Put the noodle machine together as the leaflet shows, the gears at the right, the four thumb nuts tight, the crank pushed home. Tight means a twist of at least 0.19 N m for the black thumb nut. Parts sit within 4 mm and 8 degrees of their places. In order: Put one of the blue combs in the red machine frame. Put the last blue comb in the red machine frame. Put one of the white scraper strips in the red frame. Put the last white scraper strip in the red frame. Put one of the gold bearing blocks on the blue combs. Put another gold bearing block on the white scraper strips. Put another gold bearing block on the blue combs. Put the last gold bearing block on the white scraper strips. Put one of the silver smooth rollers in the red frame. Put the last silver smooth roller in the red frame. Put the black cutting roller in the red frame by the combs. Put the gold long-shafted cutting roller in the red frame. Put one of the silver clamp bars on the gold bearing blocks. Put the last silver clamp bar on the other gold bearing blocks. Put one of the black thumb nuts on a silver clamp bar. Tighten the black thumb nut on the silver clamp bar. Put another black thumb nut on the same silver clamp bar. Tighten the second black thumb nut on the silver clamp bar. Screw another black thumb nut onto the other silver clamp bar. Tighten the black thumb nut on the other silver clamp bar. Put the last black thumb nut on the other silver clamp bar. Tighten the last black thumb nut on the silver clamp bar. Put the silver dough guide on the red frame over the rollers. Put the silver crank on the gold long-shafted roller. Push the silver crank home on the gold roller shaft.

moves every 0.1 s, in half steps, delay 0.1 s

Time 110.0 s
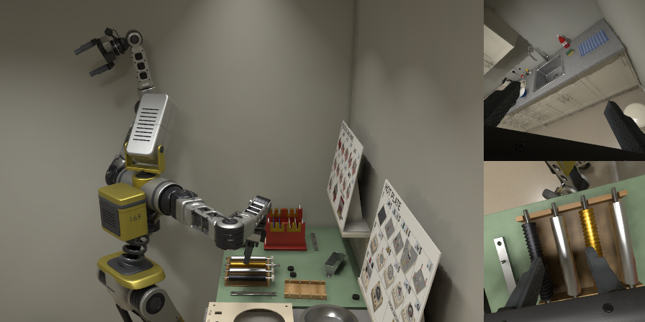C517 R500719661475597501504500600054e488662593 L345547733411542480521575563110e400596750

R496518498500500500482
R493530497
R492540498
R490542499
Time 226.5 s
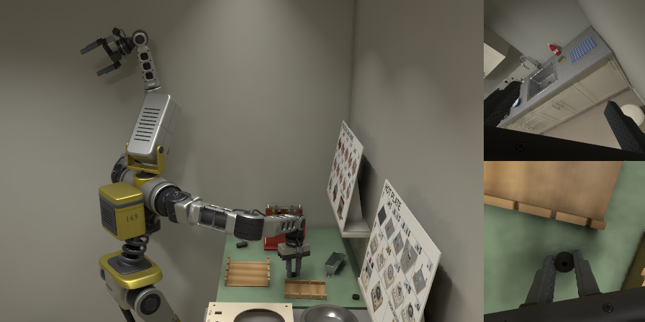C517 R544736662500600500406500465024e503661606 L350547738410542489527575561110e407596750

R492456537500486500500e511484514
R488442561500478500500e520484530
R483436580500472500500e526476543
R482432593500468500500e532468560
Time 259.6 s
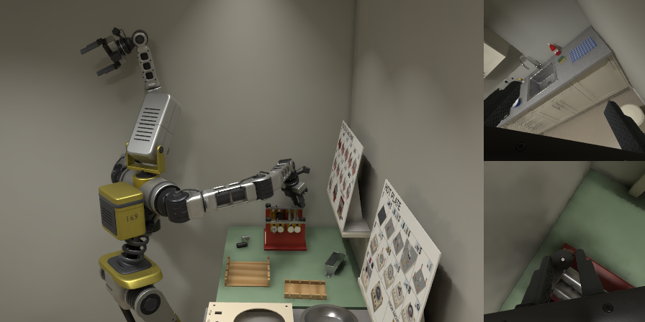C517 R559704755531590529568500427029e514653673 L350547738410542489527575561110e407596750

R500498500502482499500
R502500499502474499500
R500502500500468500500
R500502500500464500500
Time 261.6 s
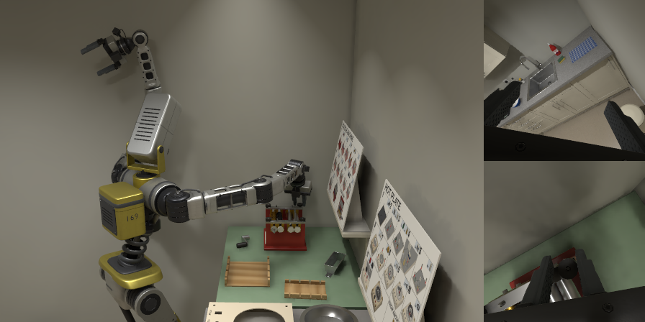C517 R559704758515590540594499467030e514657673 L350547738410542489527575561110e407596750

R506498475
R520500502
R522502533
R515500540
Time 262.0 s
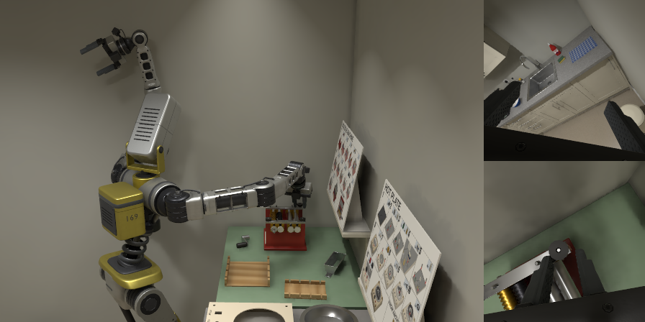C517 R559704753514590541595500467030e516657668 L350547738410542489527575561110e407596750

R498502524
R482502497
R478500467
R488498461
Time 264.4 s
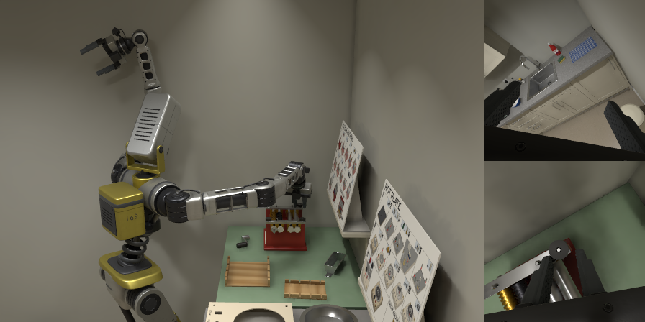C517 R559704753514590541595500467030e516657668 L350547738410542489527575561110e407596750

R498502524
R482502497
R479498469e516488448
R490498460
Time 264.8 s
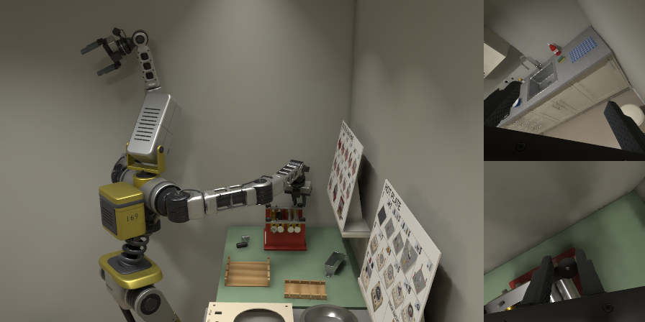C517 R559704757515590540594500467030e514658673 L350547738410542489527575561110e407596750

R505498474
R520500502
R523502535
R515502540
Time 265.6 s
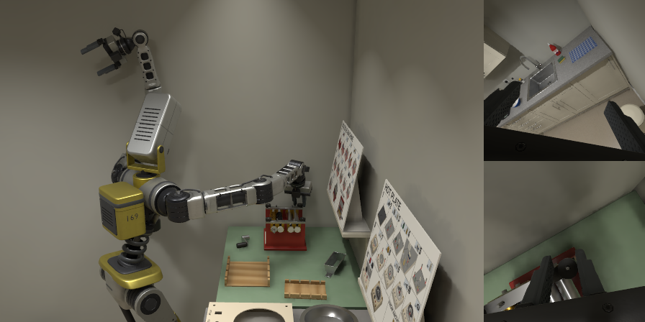C517 R559704757514590540594500467030e514657673 L350547738410542489527575561110e408596750

R506498475
R523500503
R522502533
R517500532
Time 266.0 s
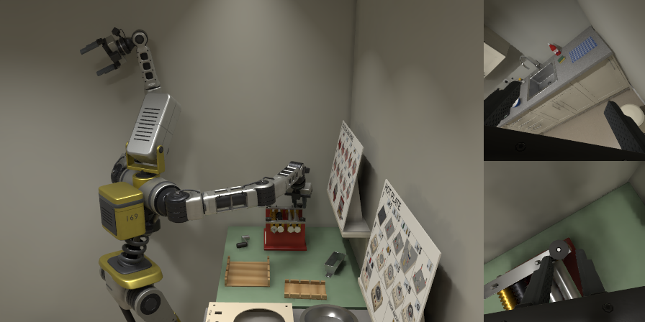C517 R559704753514590541595500468030e516657668 L350547738410542489527575561110e407596750

R500502504
R490502487
hold
R497498499
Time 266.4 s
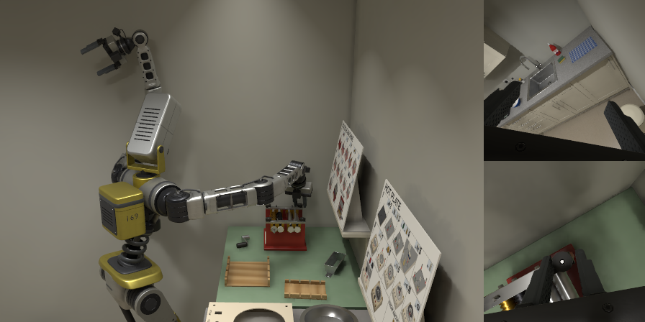C517 R559704755514590540594500467029e515657671 L350547738410542489527575561110e408596750

hold
hold
hold
hold
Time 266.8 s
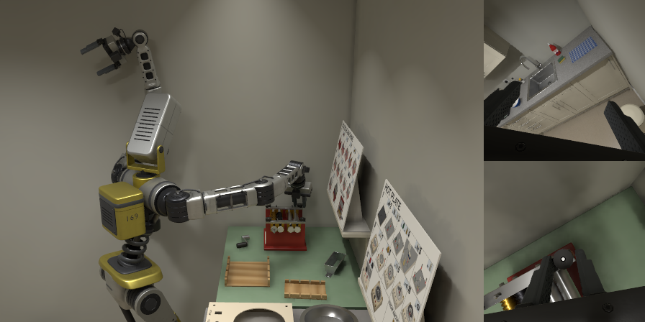C517 R559704755515590540594500467029e515657670 L350547738410542489527575561110e408596750

R502500499
hold
hold
hold
R498500515
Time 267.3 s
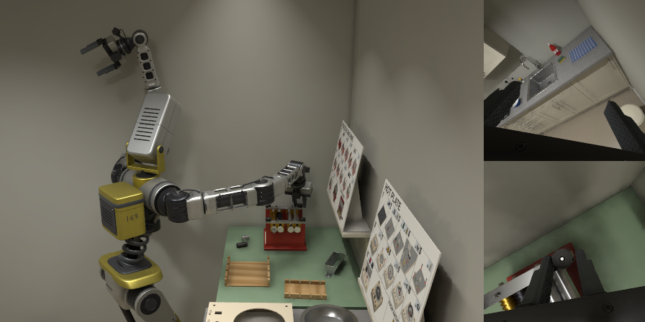C517 R559704755514590540594500467029e515657670 L350547738410542489527575561110e408596750

R494500525503500501500
R487500498
R486500466
R498500466500498500500
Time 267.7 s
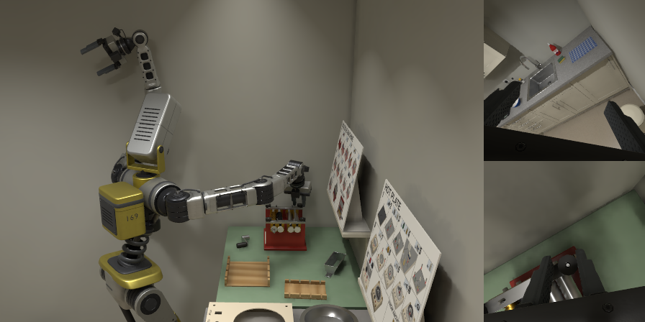C517 R559704757515590541594500467030e515657671 L350547739410542489527575560110e408596750

R515498486
R523500519
R519502540
R507502531
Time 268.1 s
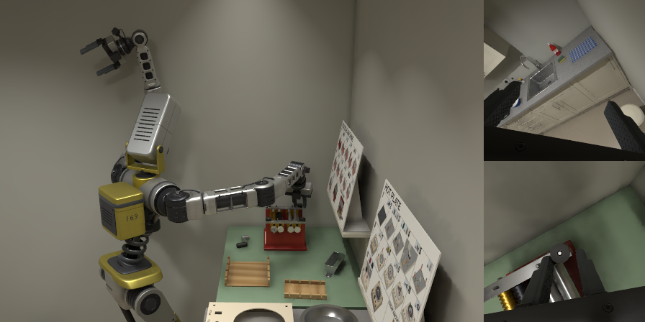C517 R559704754514590542595500468030e515657669 L350547738410542489527575561110e407596750

R489502513
R480500482
R482498459
R498498466
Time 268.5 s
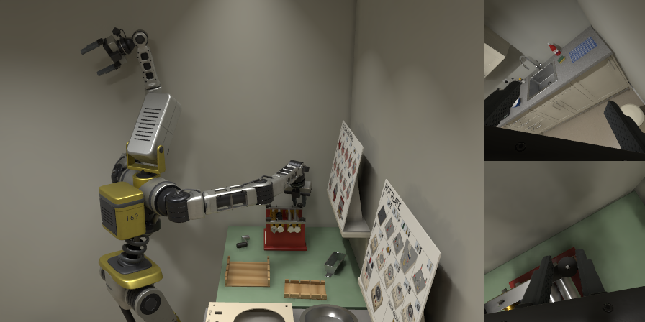C517 R559704757515590541595500468030e515657671 L350547738410542489527575561110e408596750

R515498486
R522500517
R519502540
R507502531
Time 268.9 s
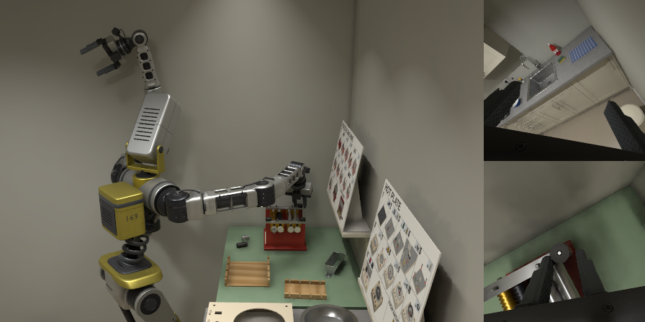C517 R560704754514590542595500468030e515657669 L350547738410542489527575561110e407596750

R489502513
R478500483
R482498459
R495498465
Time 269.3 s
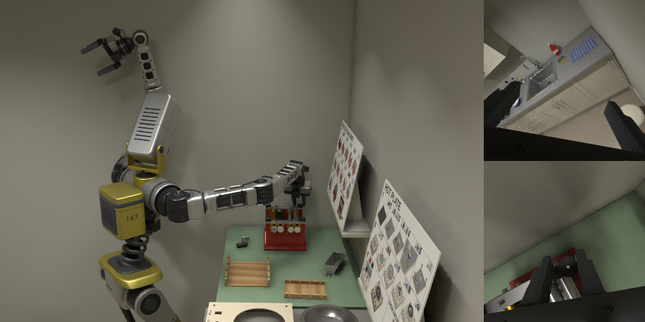C517 R559704757515590541595499467030e515657671 L350547738410542489527575561110e408596750

R517498485
R523500519
R520502541
R506502534
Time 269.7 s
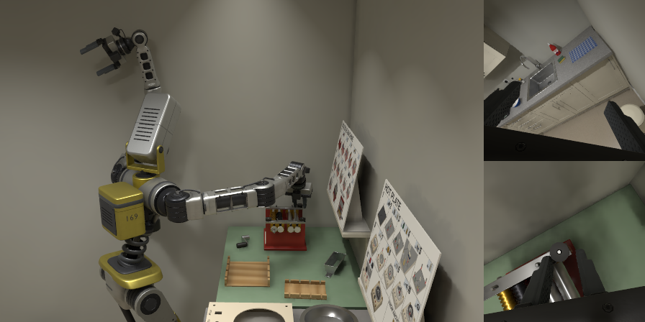C517 R559704754514590542595500468030e515657669 L350547738410542489527575561110e407596750

R489502513
R478502483
R482500459
R497500464
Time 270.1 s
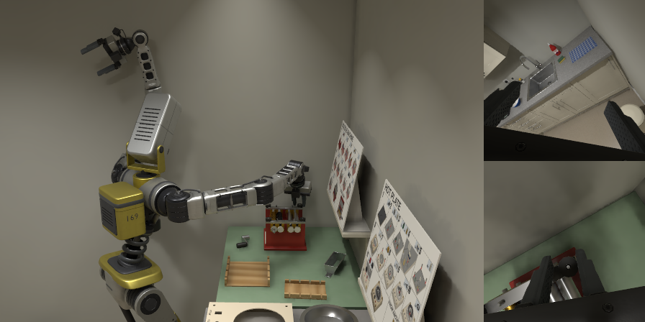C517 R559704757515590541595499467030e515657671 L350547738410542489527575561110e408596750

R518498487
R523500519
R520500541
R506502534
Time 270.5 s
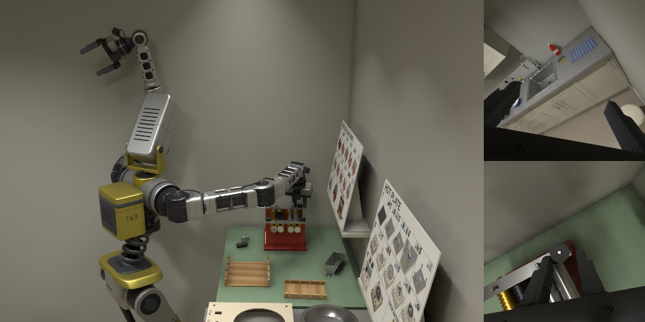C517 R560704754514590542595500468030e515658669 L350547738410542489527575561110e407596750

R489502513
R478500483
R482498459e516488441
R497500464
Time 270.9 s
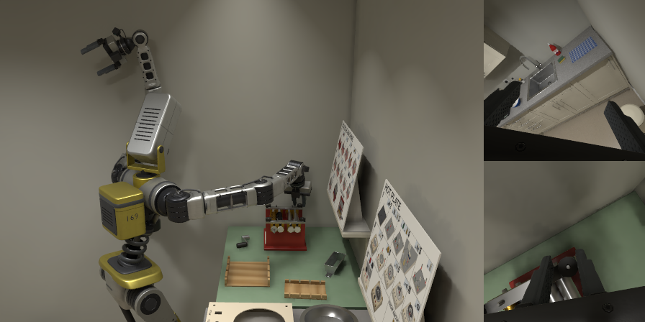C517 R559704757515590541595499467030e515657671 L350547738410542489527575561110e408596750

R514500485
R523500519
R519502542
R509498539
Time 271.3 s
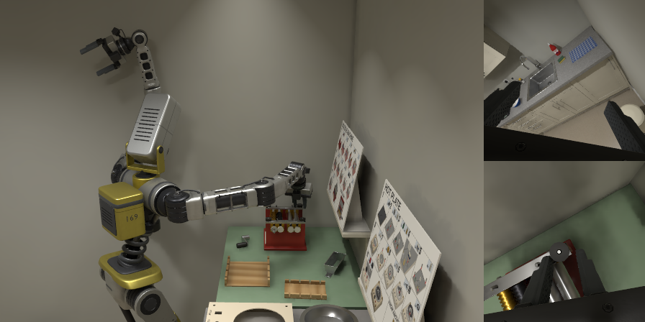C517 R559705753513590541595500468031e515657669 L350547738410542489527575561110e407596750

R491502517
R481500484
R482498459
R497498464
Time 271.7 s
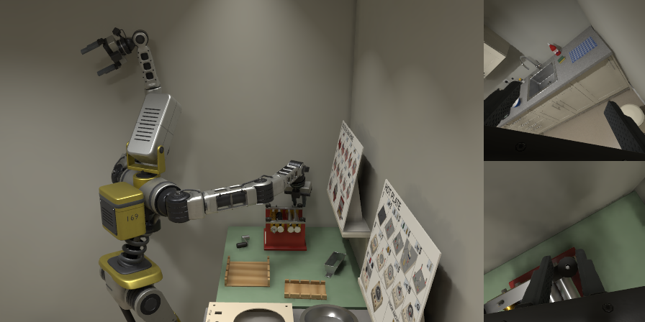C517 R559704757514590541595500468030e515657671 L350547739410542489527575560110e407596750

R515498486
R523500519
R520504541
R507506531
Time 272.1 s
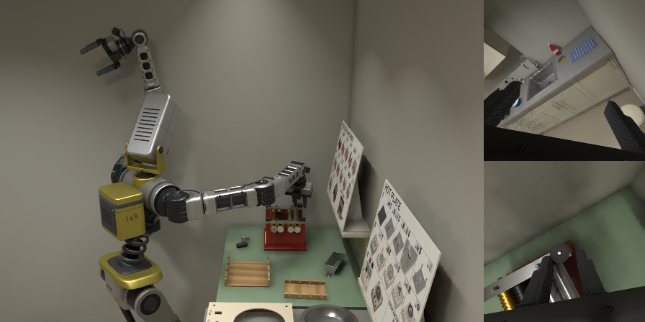C517 R560704754514590542595500468030e515657669 L350547738410542489527575561110e407596750

R491506512
R479502485
R481498460
R497498464
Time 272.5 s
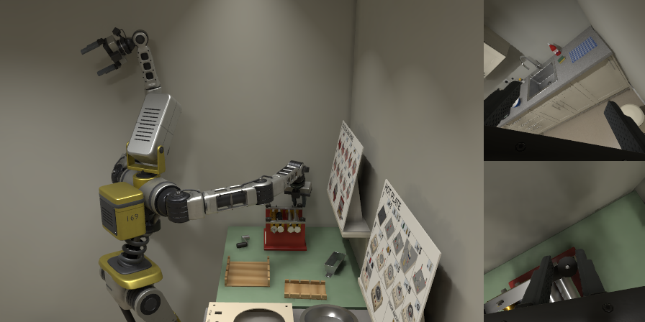C517 R559705757515590541595500467030e515657671 L350547738410542489527575561110e407596750

R514498485
R522500517
R521502539
R510500520
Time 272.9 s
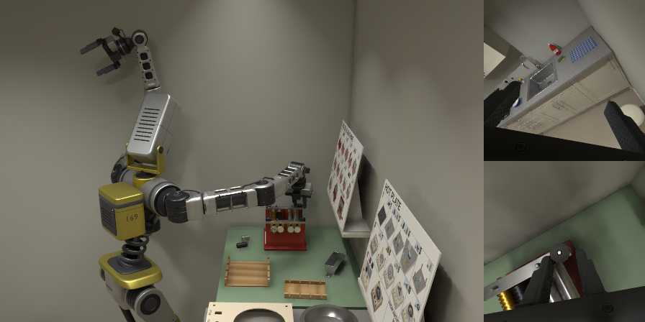C517 R559704754514590542595500468030e515657669 L350547738410542489527575561110e407596750

R495500491
R492502486500502500470
hold
hold
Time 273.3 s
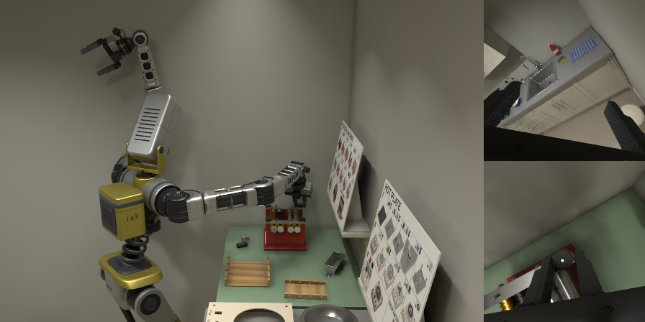C517 R559705756514590541595500468023e515657670 L350547738410542489527575561110e407596750

hold
hold
hold
R502498499500516500500
R502498499500530500500
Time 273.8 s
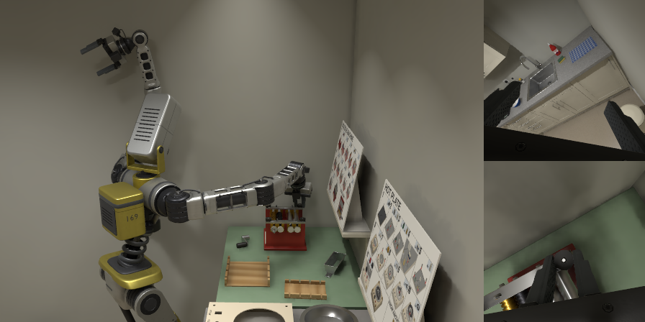C517 R559705756515590541594500466023e515657670 L350547738410542489527575561110e407596750

R502498499500536500500
R502498499500536500500
R502498499500536500500
R502498499500538500500
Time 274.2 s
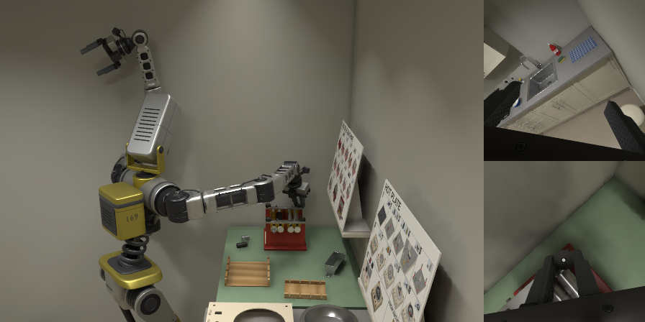C517 R559705755525590536583500444024e515655670 L350547738410542489527575561110e407596750

R502500499500538500500
R502500499500538500500
R502500499498536501500
R502500499498536501500
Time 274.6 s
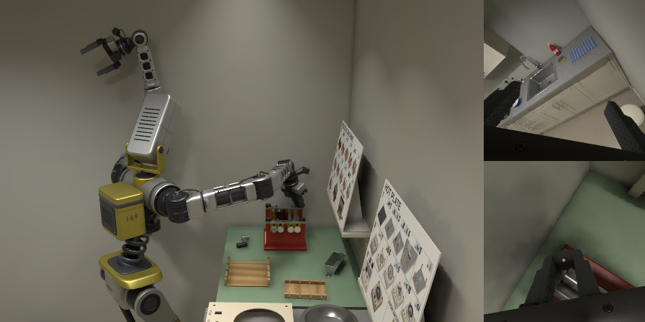C517 R559704756534590528564500423024e514653672 L350547738410542489527575561110e407596750

R501500497500536500500
R501500497500532500500
R502500499500520500500
R502500499
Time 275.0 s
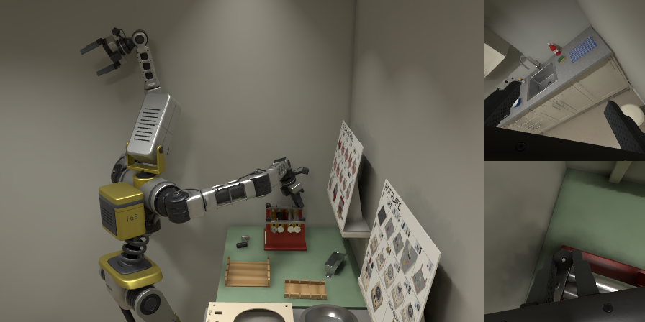C517 R559704755539590519544500410022e512652677 L350547738410542489527575561110e407596750

hold
hold
R502500499500514500500
R502500499500528500500
R502500499500534500500
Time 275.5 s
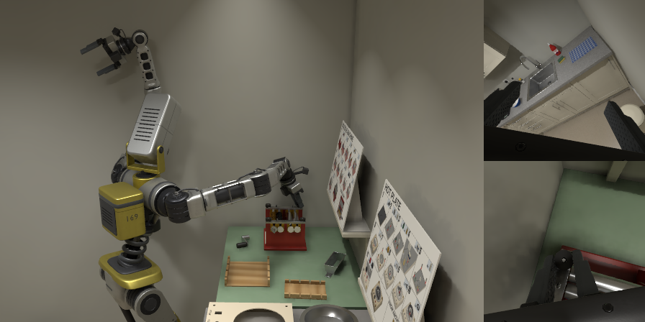C517 R559704755540590517540500408022e512652678 L350547738410542489527575561110e407596750

R502500499500534500500
R502500499500532500500
R502500499500530500500
R501500497500522500500
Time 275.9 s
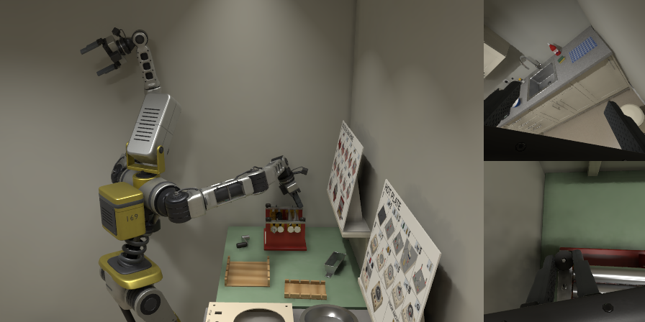C517 R559704755543590508518500402022e509651684 L350547738410542489527575561110e407596750

hold
hold
R499500498501516502500
R499500498501528502500
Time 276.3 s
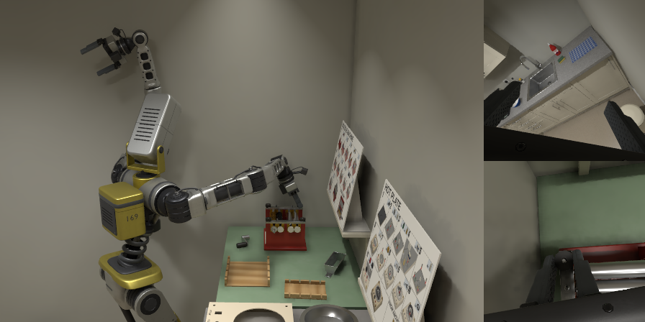C517 R559704755544590504510500401023e508652686 L350547738410542489527575561110e407596750

R500502500500532500500
R502502499500530500500
R499502498500518500500
hold
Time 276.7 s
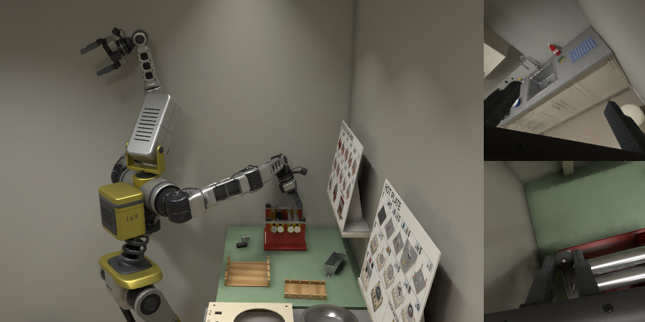C517 R559704755543590496490500401024e504653693 L350547738410542489527575561110e407596750

hold
hold
R499502498499502503514
R499502498499502503513
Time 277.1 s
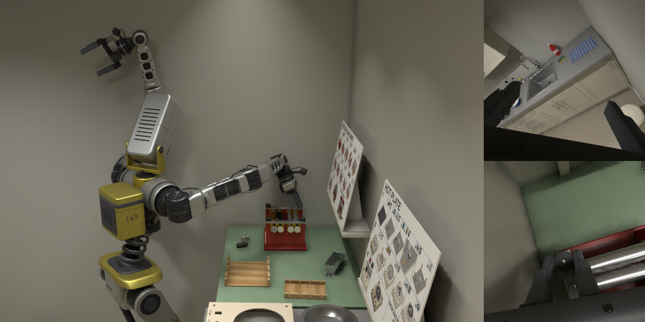C517 R559704755544590495487500401026e504653693 L350547738410542489527575561110e407596750

hold
hold
R498498501
R497492502
R493484500
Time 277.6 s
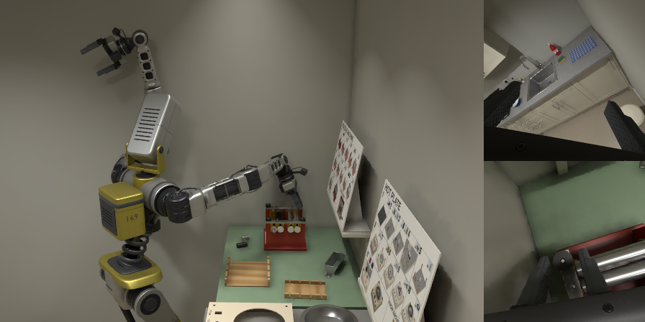C517 R559704755543590494486500401037e503653694 L350547738410542489527575561110e407596750

R481472495
R470458485e514460466
R460452473e519450451
R458454465
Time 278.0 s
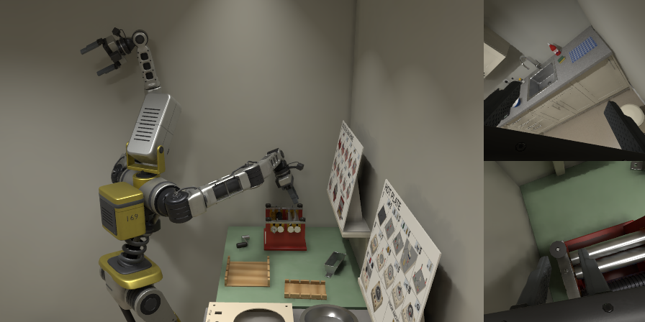C517 R554697753543590494487500401037e505648690 L350547738410542489527575561110e407596750

R464466468
R475478478
R488490488
hold
